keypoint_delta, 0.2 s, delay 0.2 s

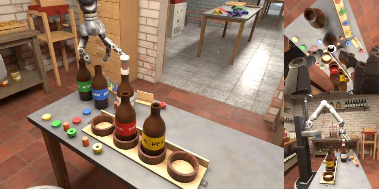R -205 348 896, 6 100 2, 94 -6 34, 52, tips 0 -39 176, 30 122 159, 0 37 178, -30 122 159. Camera 612, 2 52 85, 100 -3 0

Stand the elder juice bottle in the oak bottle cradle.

R500505499496500500505499503t500500500i500503497m500500500r500503497
